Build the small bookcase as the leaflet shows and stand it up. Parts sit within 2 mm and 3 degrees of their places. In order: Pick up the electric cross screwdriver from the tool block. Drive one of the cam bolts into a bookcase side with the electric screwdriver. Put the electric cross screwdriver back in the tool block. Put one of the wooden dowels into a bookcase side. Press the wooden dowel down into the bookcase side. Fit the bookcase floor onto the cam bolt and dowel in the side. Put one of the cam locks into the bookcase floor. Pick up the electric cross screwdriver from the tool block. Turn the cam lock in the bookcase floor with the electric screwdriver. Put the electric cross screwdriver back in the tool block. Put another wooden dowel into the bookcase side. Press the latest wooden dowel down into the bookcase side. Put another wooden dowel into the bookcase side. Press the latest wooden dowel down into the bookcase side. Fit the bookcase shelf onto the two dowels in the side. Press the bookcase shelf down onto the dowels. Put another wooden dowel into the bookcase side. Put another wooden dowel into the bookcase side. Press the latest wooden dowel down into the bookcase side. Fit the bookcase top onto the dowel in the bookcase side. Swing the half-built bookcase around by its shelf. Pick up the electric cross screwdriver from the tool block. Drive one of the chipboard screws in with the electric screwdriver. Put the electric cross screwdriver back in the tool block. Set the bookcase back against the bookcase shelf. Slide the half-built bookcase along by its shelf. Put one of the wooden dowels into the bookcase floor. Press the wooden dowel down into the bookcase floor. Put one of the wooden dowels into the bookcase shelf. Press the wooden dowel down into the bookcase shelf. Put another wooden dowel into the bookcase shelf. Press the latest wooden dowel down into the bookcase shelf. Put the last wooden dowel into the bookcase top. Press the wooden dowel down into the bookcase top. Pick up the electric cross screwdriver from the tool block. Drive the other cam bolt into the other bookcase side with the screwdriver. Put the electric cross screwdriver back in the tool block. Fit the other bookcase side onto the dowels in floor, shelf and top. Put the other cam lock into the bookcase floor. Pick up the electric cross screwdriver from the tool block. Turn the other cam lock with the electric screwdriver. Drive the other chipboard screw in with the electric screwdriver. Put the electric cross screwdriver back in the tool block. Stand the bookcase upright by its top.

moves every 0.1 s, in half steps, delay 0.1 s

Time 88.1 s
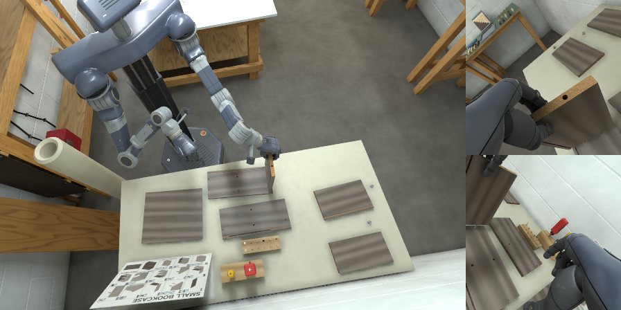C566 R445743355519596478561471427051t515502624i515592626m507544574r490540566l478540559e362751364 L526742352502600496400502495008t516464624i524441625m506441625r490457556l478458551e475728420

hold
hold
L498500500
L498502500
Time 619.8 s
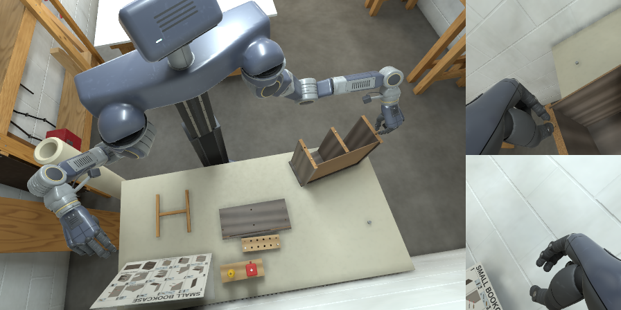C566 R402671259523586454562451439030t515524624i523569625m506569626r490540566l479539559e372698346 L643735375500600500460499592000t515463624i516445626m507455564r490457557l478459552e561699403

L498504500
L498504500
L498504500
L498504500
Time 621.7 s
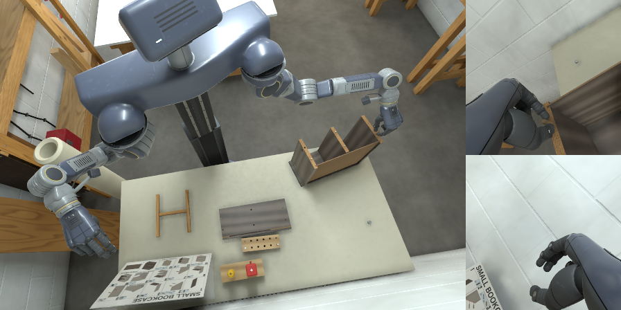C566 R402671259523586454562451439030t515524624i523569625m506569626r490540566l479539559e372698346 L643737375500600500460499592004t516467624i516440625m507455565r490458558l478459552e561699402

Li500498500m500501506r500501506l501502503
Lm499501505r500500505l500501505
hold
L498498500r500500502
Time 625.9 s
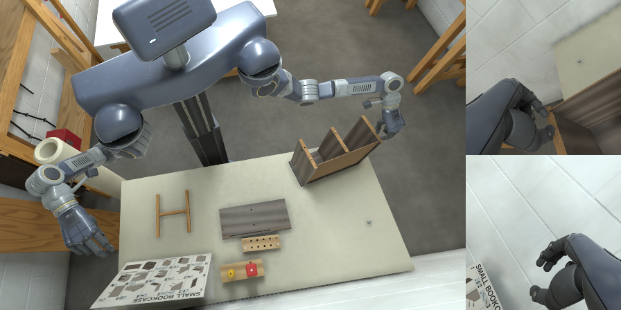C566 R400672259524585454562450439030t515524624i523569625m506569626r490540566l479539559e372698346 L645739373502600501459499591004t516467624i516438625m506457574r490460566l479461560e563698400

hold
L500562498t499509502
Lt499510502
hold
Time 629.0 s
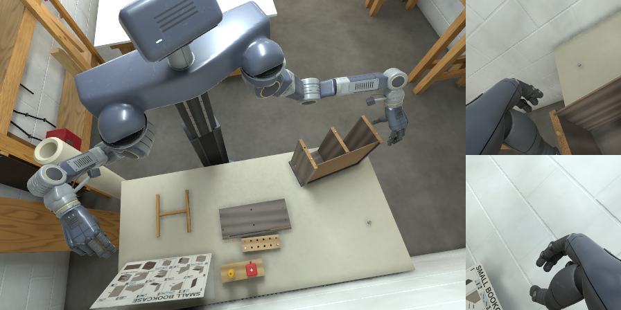C566 R402671259523586454562451439030t515524624i523569625m506569626r490540566l479539559e372698346 L645734372500600500460499592096t515511623i520397625m504401625r488402623l472407608e563697402

Lm500493500r500491498l501490495
L485498492t500492501i500507500m500512500r499505499l501506503
L459498477t500489501i500510500m500512500r500511500l500505503
L432496461t500486501i500511500m500512500r500511500l500506503
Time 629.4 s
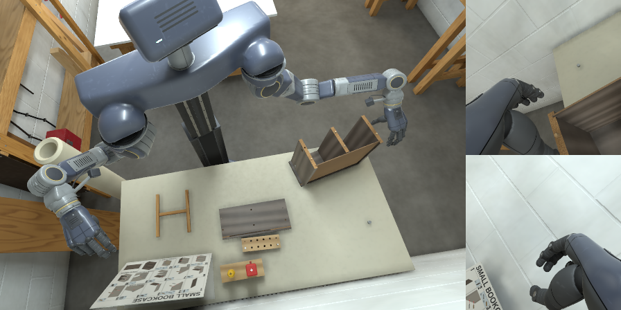C566 R402671259523586454562451439030t515524624i523569625m506569626r490540566l479539559e372698346 L641734370500600500460500592085t515505624i521404626m504405625r487403622l472404607e560700401

L413496451t500488500i500510500m500510500r500511500l500508503
L406494444t500495500i500504500m500505500r500504500l500503501
L403494442t500495500i500504500m500505500r500504500l500504501
L407494440t500498500i500499500m500501500r500503500l500503501
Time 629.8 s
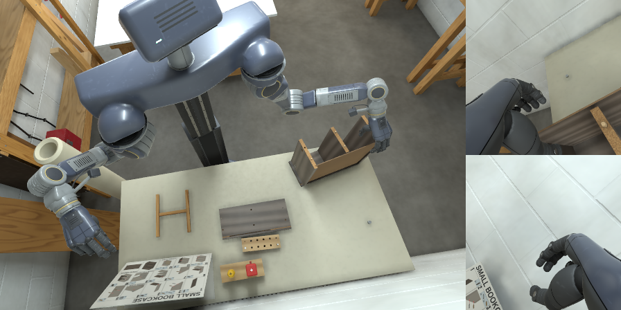C566 R402671259523586454562451439030t515524624i523569625m506569626r490540566l479539559e372698346 L621733358500600500460500591067t515495624i521412626m504412625r488411622l472409608e545711396

L414494433500502500500t500493500i500502500m500501500l500503501
L421494426500504500500t500499500i500501500e452520476
L427496421498506502500t500495500i500504500m500502500
L427498421498506502500t500501500i500501500m500501500
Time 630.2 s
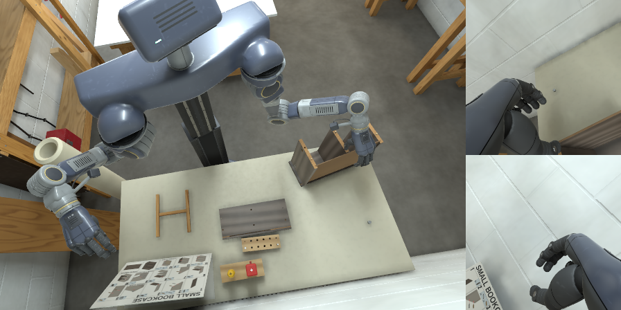C566 R402671259523586454562451439030t515524624i523569625m506569626r490540566l479539559e372698346 L604732342500600500462500592062t515490625i521414626m504414625r488414622l472412609e534716390

L425504421500506500500
L423508422500504500500
L421510424500504500500
L421510426498506500500t500501500
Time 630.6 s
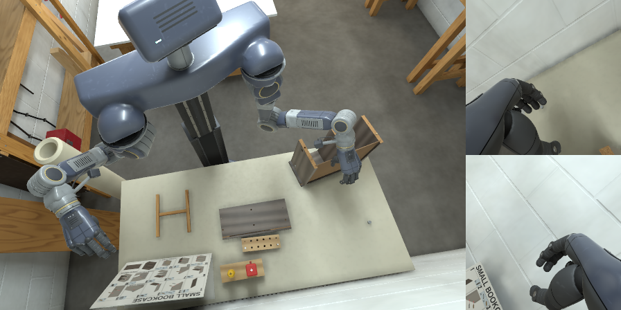C566 R402671259523586454562451439030t515524624i523569625m506569626r490540566l479539559e372698346 L587733324500600501465500594061t515491624i521415626m504414625r488414622l472412609e524719384

L423510425498506500500
L423510425500506500500
L423512425500506500500
L423512425
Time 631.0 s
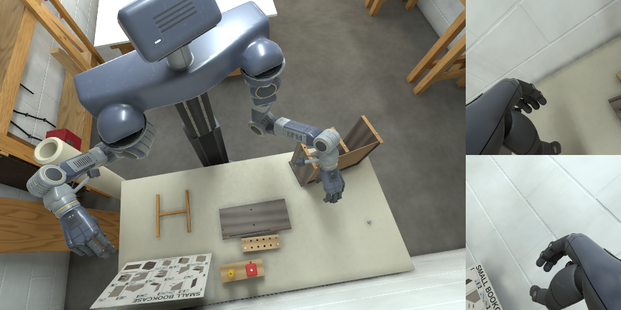C566 R402671259523586454562451439030t515524624i523569625m506569626r490540566l479539559e372698346 L570736307500600500469500595062t515491624i521415626m504414625r488414622l472412609e517720382

L423512425498504500500
L421512426498506500500
L421512426500506500500e550496499
L423510425500506500500e571494490
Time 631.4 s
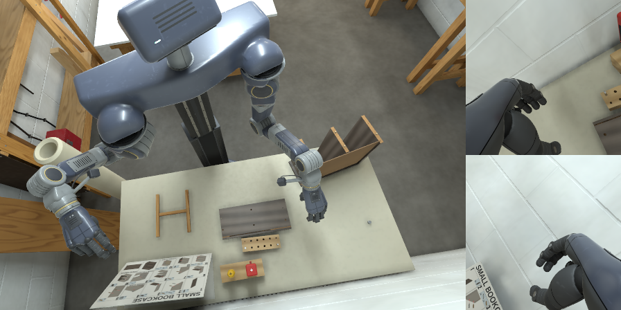C566 R402671259523586454562450439030t515524624i523569625m506569626r490540566l479539559e372698346 L552738290500600500473500596062t515491624i521415626m504414625r488414622l472412609e523719382

L426510427e575490474
L423510425498504502500e571484456
L423512425498506502500e565480441
L423512425498506500500e551476429
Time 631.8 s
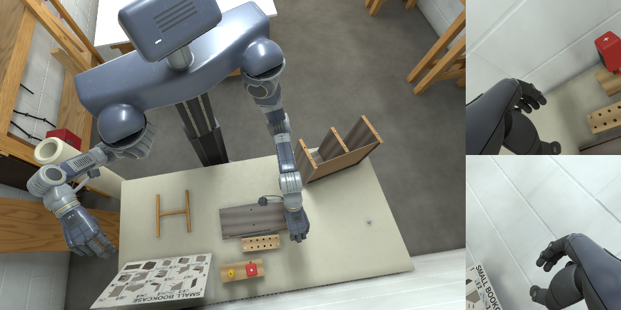C566 R402671259523586454562451439030t515524624i523569625m506569626r490540566l479539559e372698346 L535741274500600500477500597062t515491624i521415626m504414625r488414622l472412609e539716372

L423510425498504500500e538474418
L421508426498504500500
L421510426498504500500
L423510425498504500500
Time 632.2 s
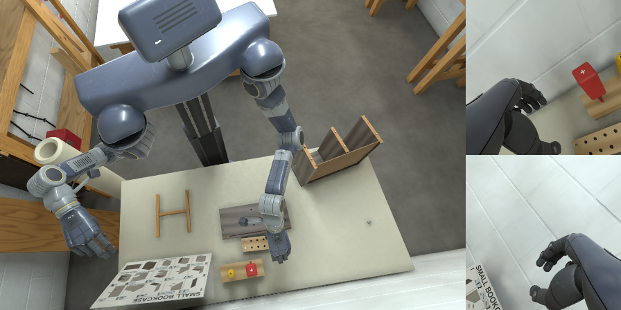C566 R402671259523586454562451439030t515524624i523569625m506569626r490540566l479539559e372698346 L518743257501600500480500598062t515491624i521415626m504414625r488414622l472412609e544709353

L426510427498504502500
L433508434498504502500
L444506447498504500500e477466436
L463504467e484476458
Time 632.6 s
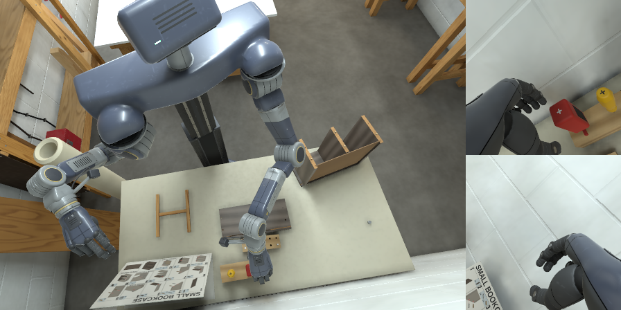C566 R401671259523586454562451439030t515524624i523569625m506569626r490540566l479539559e372698346 L503746242501600500484500599062t515491624i521415626m504414625r488414622l472412609e539702336

hold
L500500502500500502500
hold
hold
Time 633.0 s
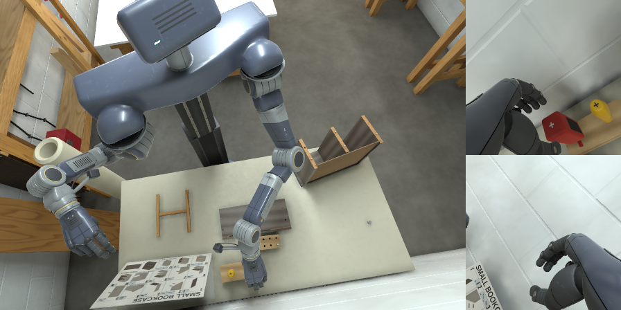C566 R402671259523586454562451439030t515524624i523569625m506569626r490540566l479539559e372698346 L501746240500600500484500599062t515491624i521415626m504414625r488414622l472412609e539701333

L504522501500504500500
L504546501
L504558503500504500500
L502560502
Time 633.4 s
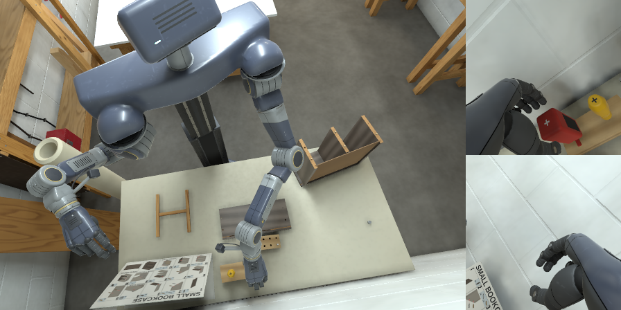C566 R402671259523586454562451439030t515524624i523569625m506569626r490540566l479539559e372698346 L501754240500600500486500599062t515491624i521415626m504414625r488414622l472412609e538702335

L500560502
L501560504
L503554504
L501544504
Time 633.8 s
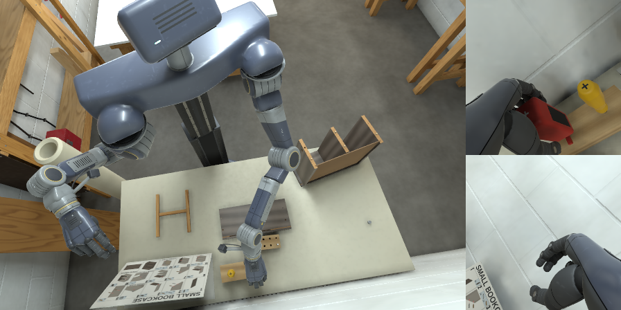C566 R402671259523586454562451439030t515524624i523569625m506569626r490540566l479539559e372698346 L501767240500600500487500599062t515491624i521415626m504414625r488414622l472412609e535703335

L501526504
hold
hold
Lt500496500i500503500m500504500r500504500l500503500
Li500504500m500505500r500505500l500504500
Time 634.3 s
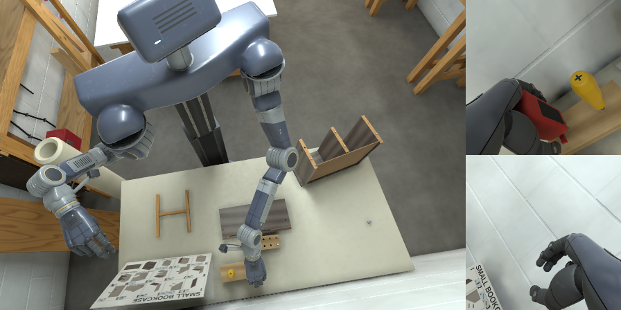C566 R402671259523586454562451439030t515524624i523569625m506569626r490540566l479539559e372698346 L501771240500600500487500599062t515491624i521415626m504415625r488414622l472412609e534704335

Lt500496500i500504500m500505500l500504500
Lt500501500i500505500m500505500r500505500l500503500
Li500505500m500505500r500505500l500504500
Li500505500m500505500r500505500
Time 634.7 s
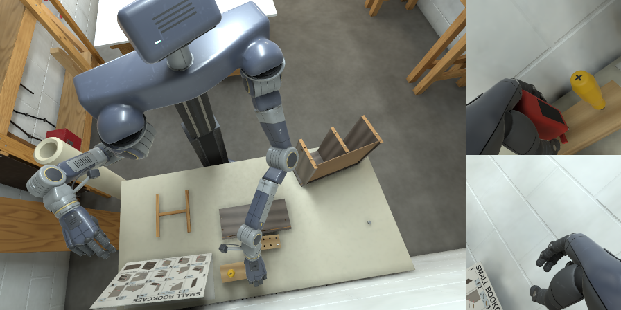C566 R402671259523586454562451439030t515524624i523569625m506569626r490540566l479539559e372698346 L501771240500600500487500599053t515489625i521420626m504421626r488421622l472418610e534704335

Li500505500m500505500r500506500l500503500
Li500506500m500505500r500506500l500503500
Li500506500m500501500r500506500l500503500
Lt501489499i500505499m500503499l500508500
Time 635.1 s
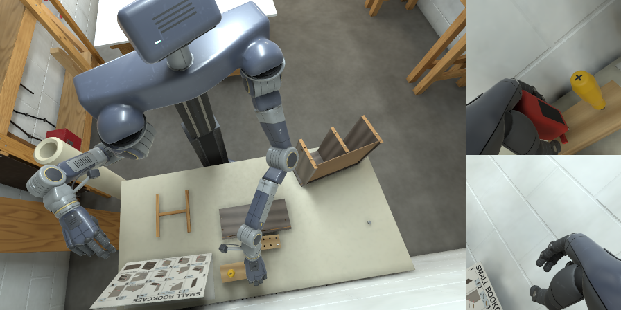C566 R402671259523586454562451439030t515524624i523569625m506569626r490540566l479539559e372698346 L501771240500600500487500599049t515490625i521426626m504426626r488428622l472422610e534704335

Lt503466493i500515496m500509497
Lt505450482i500526491m500515495
Lt504455481i499531489m501518494
L500498502t505453478i499535486m501522492r500502500l500502500
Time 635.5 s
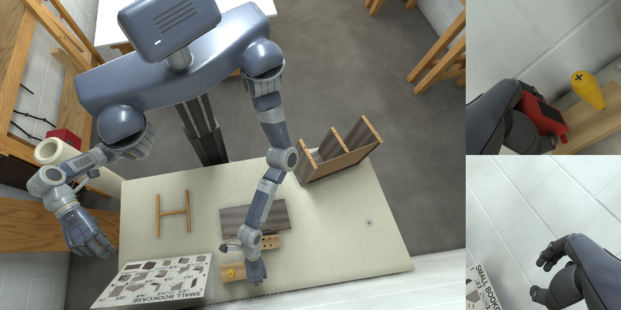C566 R402671259523586454562451439030t515524624i523569625m506569626r490540566l479539559e372698346 L502771240500600500487500599036t516478623i521427625m504427625r488431622l472429610e534704335

Li499536486m501523492r500506500l500506500
Lt505453477
hold
L501496504
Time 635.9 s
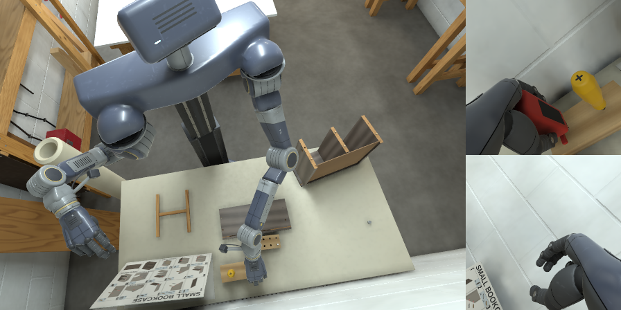C566 R402671259523586454562451439030t515524624i523569625m506569626r490540566l479539559e372698346 L502771240500600500487500599035t515478624i523428625m505427626r488436622l472434610e534704335

L501476504
L501454504e516494498
L500440502e518490496
L500436502e513490494
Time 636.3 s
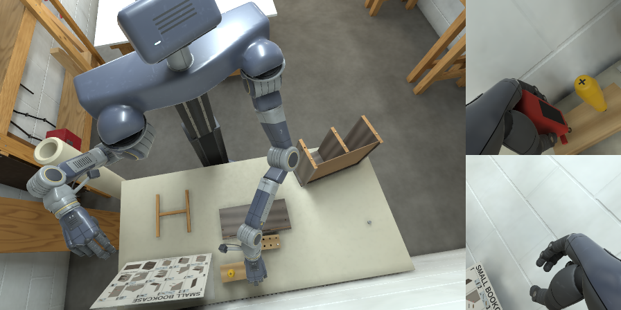C566 R402671259523586454562451439030t515524624i523569625m506569626r490540566l479539559e372698346 L502765240500600499487501599035t515478624i524428626m505427626r488437622l472435610e536703335

L500436502e511490494
L505440505e512492496
L517460520e516504514
L531480538500498500500e521516536
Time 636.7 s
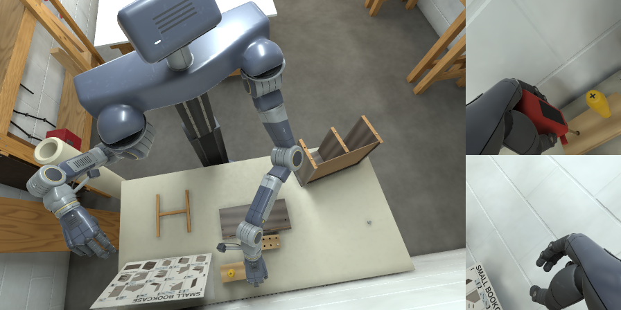C566 R402671259523586454562451439030t515524624i523569625m506569626r490540566l479539559e372698346 L502752240500600499487501599035t515478624i524428626m505427626r488437622l472435610e539703337

L548490556e524526557
L559488565t507453477e522530572
L563490566e516530577
L565494564e508528576
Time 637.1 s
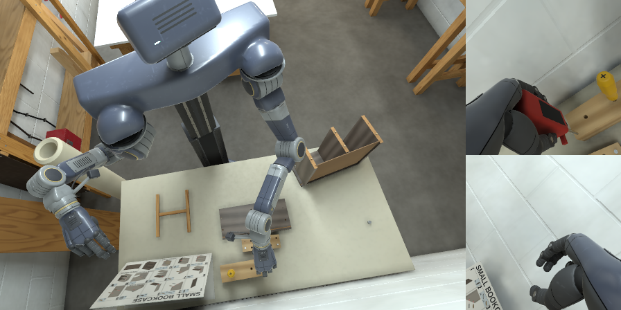C566 R402671259523586454562451439030t515524624i523569625m506569626r490540566l479539559e372698346 L513750252500600499486501599035t515478624i524428626m505427626r488437622l472435610e544709352

L568502557500498500500e500524573
L569510547
L559512536
L544510528
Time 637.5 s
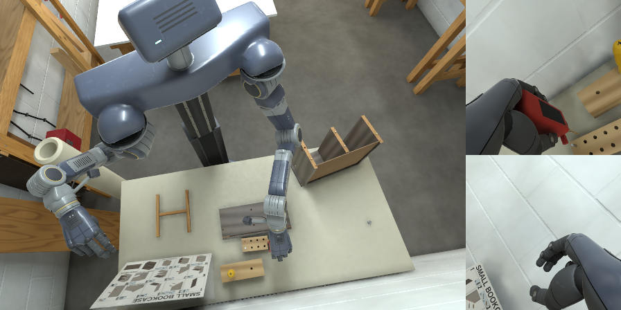C566 R402671259523586454562451439030t515524624i523569625m506569626r490540566l479539559e372698346 L528752263500600499485501599035t516478624i524428626m505427626r488437622l472435610e542714366

L524504517
hold
hold
hold
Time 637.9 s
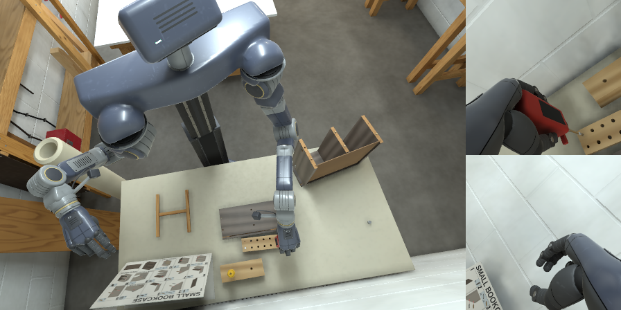C566 R402671259523586454562451439030t515524624i523569625m506569626r490540566l479539559e372698346 L532753266500600499485501599035t516478624i524428626m505427626r488437622l472435610e541715369

hold
hold
L503496504
hold
L503496504
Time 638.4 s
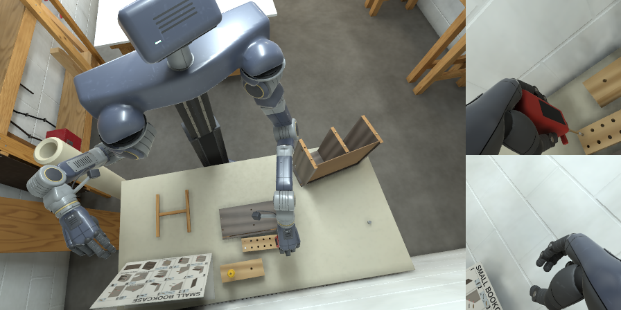C566 R402671259523586454562451439030t515524624i523569625m506569626r490540566l479539559e372698346 L533753266500600499485501599035t516478624i524428626m505427626r488437622l472435610e541715369

L501496504t507452477
hold
hold
L500510500500500498500
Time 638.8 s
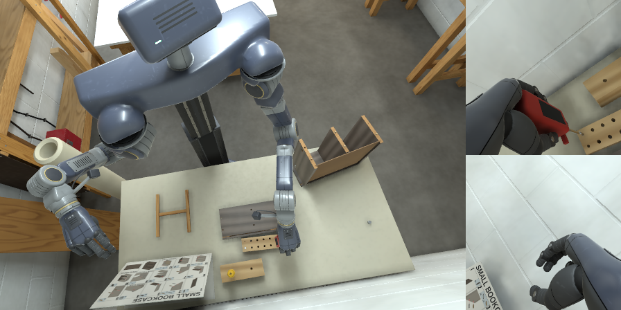C566 R402671259523586454562451439030t515524624i523569625m506569626r490540566l479539559e372698346 L533753266500600499485501599035t517478624i524428626m505428626r488437622l472435610e541715369

L500522498497500496500
L498516500
hold
hold
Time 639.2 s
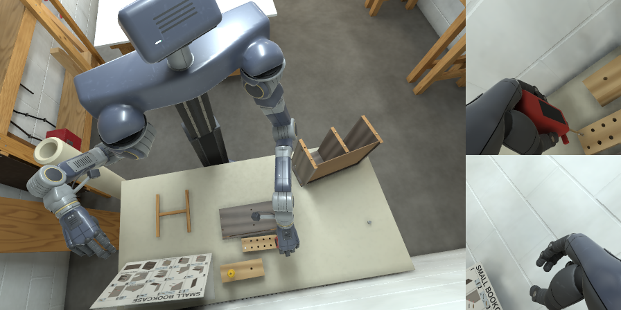C566 R402671259523586454562451439030t515524624i523569625m506569626r490540566l479539559e372698346 L532756265502600499485502599035t517478624i524428626m505428626r488437622l472435610e540715369

L500496502
hold
L500500502500502500500
L500504502
L500504502
L500504502
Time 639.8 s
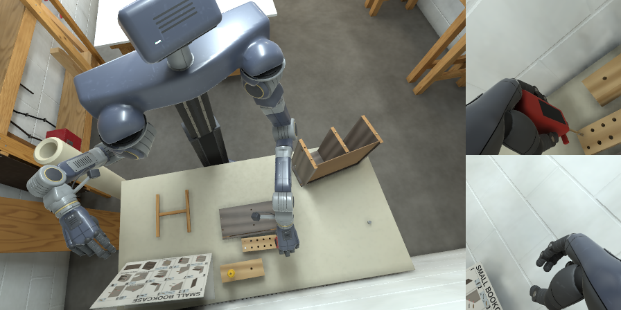C566 R402671259523586454562451439030t515524624i523569625m506569626r490540566l479539559e372698346 L532757265502600499486502599035t517478624i524428626m505428626r488437622l472435610e540715369

L501504504
L501504504
L501506504
hold
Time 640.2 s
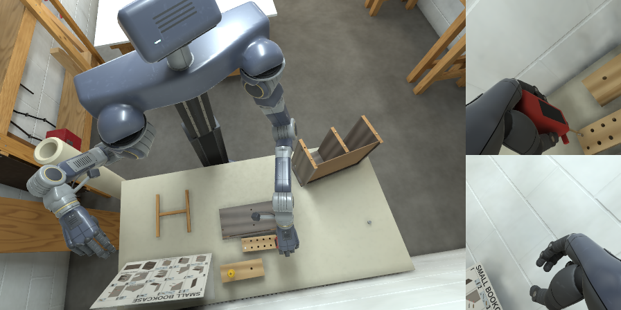C566 R402671259523586454562450439030t515524624i523569625m506569626r490540566l479539559e372698346 L532758265502600498486502599035t517478624i524428626m505428626r488437622l472435610e540715369

hold
hold
L501496504
L501486504
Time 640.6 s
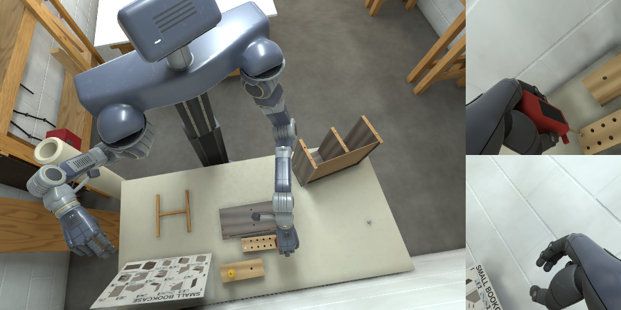C566 R402671259523586454562451439030t515524624i523569625m506569626r490540566l479539559e372698346 L532758265502600498486502599035t517478624i524428626m505428626r488437622l472435610e540715369

L500478502
L500472502
L499466504
L501466504e515492494
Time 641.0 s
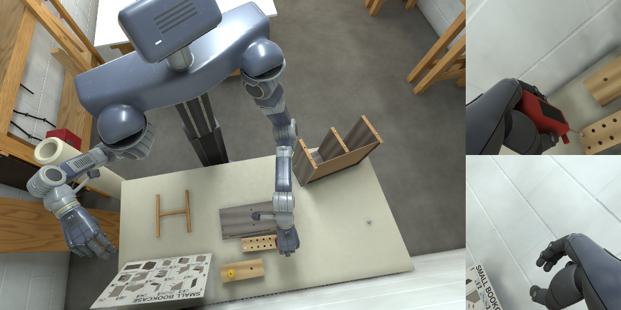C566 R402671259523586454562451439030t515524624i523569625m506569626r490540566l479539559e372698346 L533754265502600499486501599035t517478624i524428626m505428626r488437622l472435610e541715368

L500476502
hold
hold
hold
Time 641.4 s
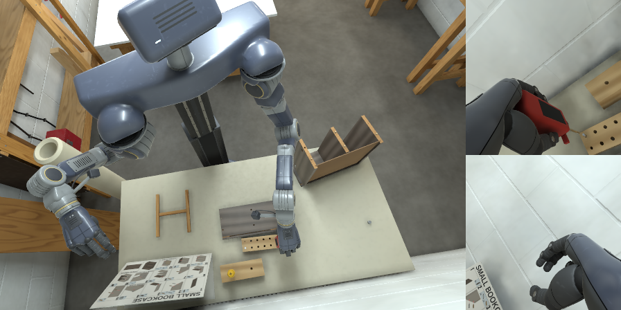C566 R402671259523586454562451439030t515524624i523569625m506569626r490540566l479539559e372698346 L532750265502600499486502599035t517478624i524428626m505428626r488437622l472435610e543714368

L488504502501500492500
L476510503500500486500i496536485
L470514502500500484500
L476512501500498486500
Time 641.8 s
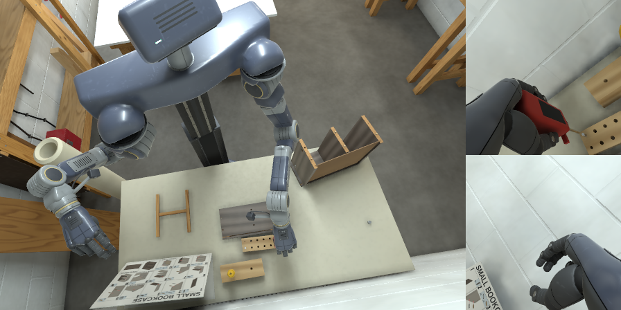C566 R402671259523586454562451439030t515524624i523569625m506569626r490540566l479539559e372698346 L529752265510599499486503599035t518478624i522428626m505428626r488437622l472435610e541714366

L486506502501498492500
hold
hold
hold
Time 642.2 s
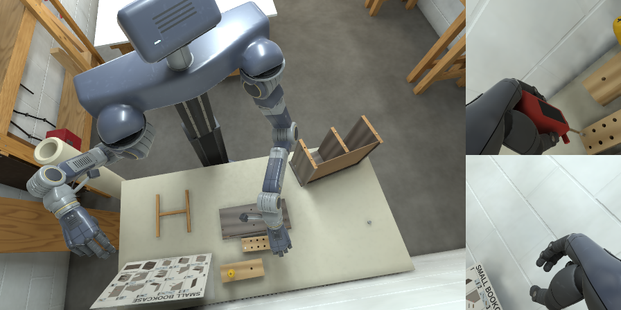C566 R402671259523586454562451439030t515524624i523569625m506569626r490540566l479539559e372698346 L527753265514599500485502599035t518478624i522428626m505428626r488437622l472435610e540714365

L503510506500502498500
L501520506
L499516506t504453478m500522491
L501504504498500500500
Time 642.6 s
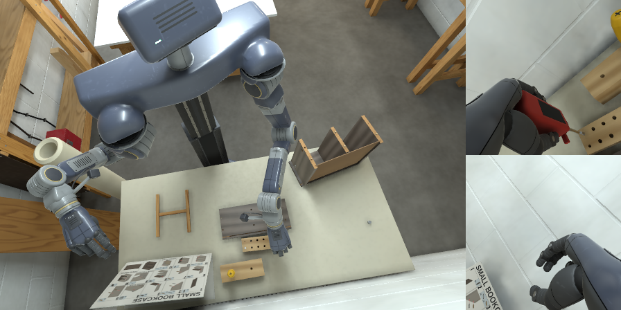C566 R402671259523586454562451439030t515524624i523569625m506569626r490540566l479539559e372698346 L527757265515599500486503599035t518478624i522428626m505428626r488437622l472435610e539715367

hold
hold
L500498502
L500502502
L500504502500498500500
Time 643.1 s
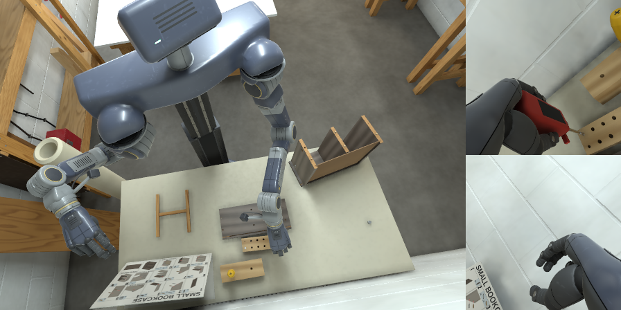C566 R402671259523586454562451439030t515524624i523569625m506569626r490540566l479539559e372698346 L527757265515599499486503599035t518478624i522428626m505429626r488437622l472435610e539715367

L501504504t503452478i498535486
L501504504
L503506504
hold
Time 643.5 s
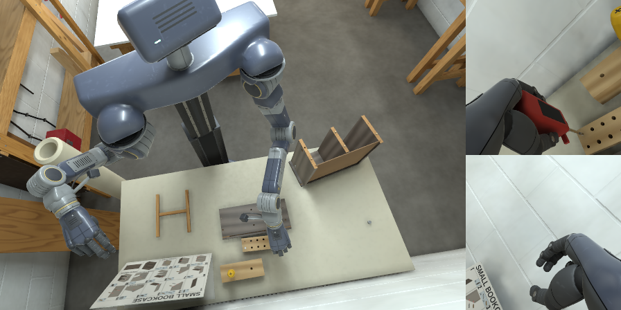C566 R402671259523586454562450439030t515524624i523569625m506569626r490540566l479539559e372698346 L527758265515599499485503599035t517478624i521428626m505428626r488437622l472435610e539715367

hold
L506504501500500502500
L510500501501500506500
L512500502501500506500
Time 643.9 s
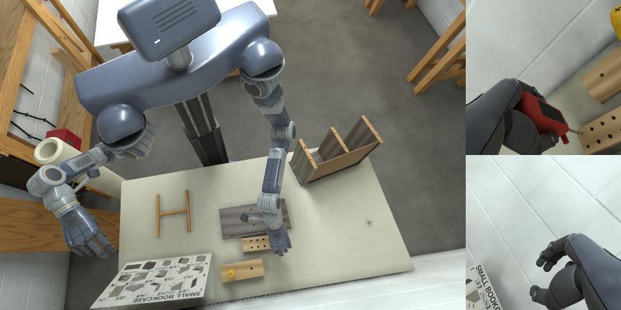C566 R402671259523586454562451439030t515524624i523569625m506569626r490540566l479539559e372698346 L528758265514599499485503599035t517478624i521428626m504428626r488437622l472435610e539715367

L513500504499500506500t503452477m501523490
L511500505499500506500
L508500503501500508500
L510500503501500506500t503453478m499522491
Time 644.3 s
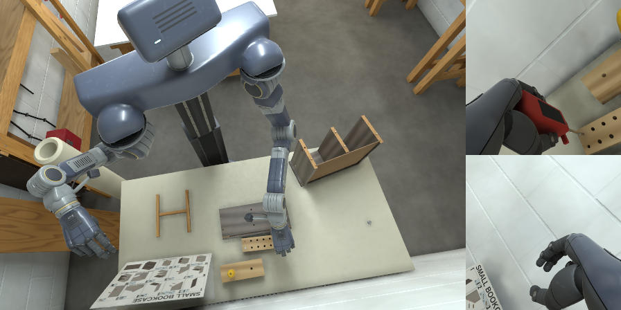C566 R402671259523586454562451439030t515524624i523569625m506569626r490540566l479539559e372698346 L530758265509600499485502599035t516478624i522429626m506428626r488437622l472435610e540715368

L512500502499500506500
L510500503499500506500
L508498501501502506500
L506498501
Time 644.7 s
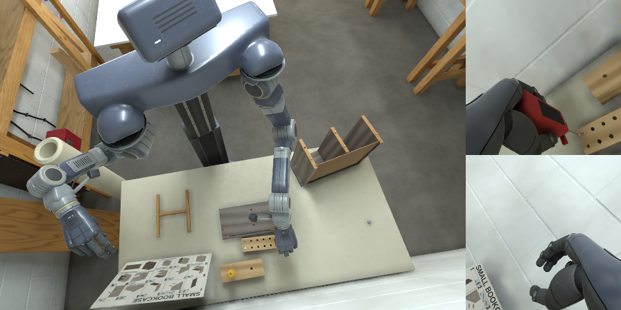C566 R402671259523586454562451439030t515524624i523569625m506569626r490540566l479539559e372698346 L532758265504600500485501599035t515479624i521429626m504428626r488437622l472435610e541715368

Lm501523490
hold
hold
L499486504
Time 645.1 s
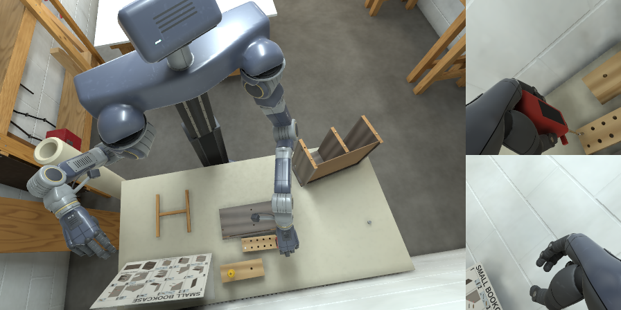C566 R402671259523586454562451439030t515524624i523569625m506569626r490540566l479539559e372698346 L533758265503600500486501599035t515479624i521429626m506428626r488437622l472435610e541715368

L500470502
L502458502
L500456502e517492492
L499470504e513494494
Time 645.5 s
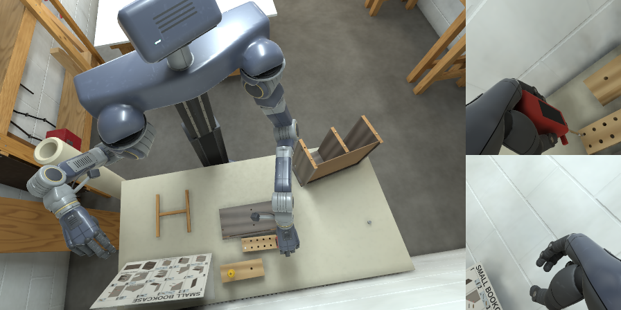C566 R402671259523586454562451439030t515524624i523569625m506569626r490540566l479539559e372698346 L533752265503600500486501599035t515479624i522429626m506428626r488437622l472435610e543714367

Le506498497
L500496502
hold
hold
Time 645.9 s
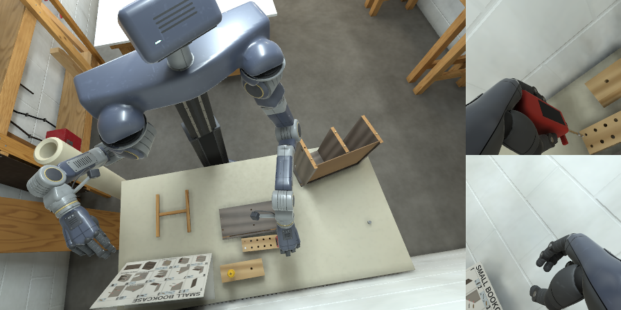C566 R402671259523586454562451439030t515524624i523569625m506569626r490540566l479539559e372698346 L532750265503600500486501599035t515479624i522429626m506428626r488437622l472435610e543713367

hold
Le512494498
L500496502e534484495
Le550476493
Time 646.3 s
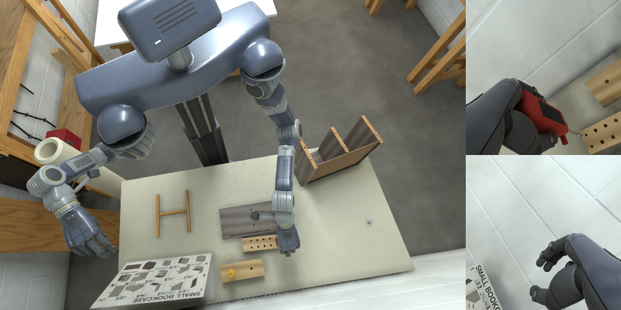C566 R402671259523586454562451439030t515524624i523569625m506569626r490540566l479539559e372698346 L532750265504600500486501599035t515479624i522429626m506428626r488437622l472435610e546712366

Le555470491
Le557464488
Le556460484
Le552458483
